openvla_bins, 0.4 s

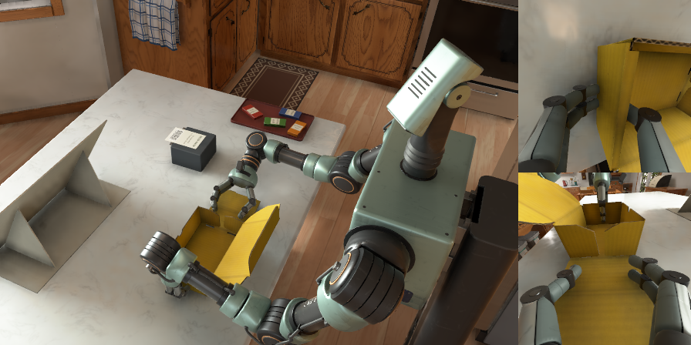R -90 110 1529, -37 83 -42, -92 -29 25, 67, tips 0 -42 146, 12 42 147, -12 42 147. L -193 284 1350, 11 46 88, 39 -83 39, 6, tips 0 9 145, 12 -14 146, -12 -14 146. Base. Camera 2073, 4 -74 -67

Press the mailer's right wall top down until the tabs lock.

128 128 128 128 128 128 117 128 129 128 128 127 128 128 127 128 128 128 128 128 128 128 46 128 140 128 128 119 128 128 119 128 128 128 128
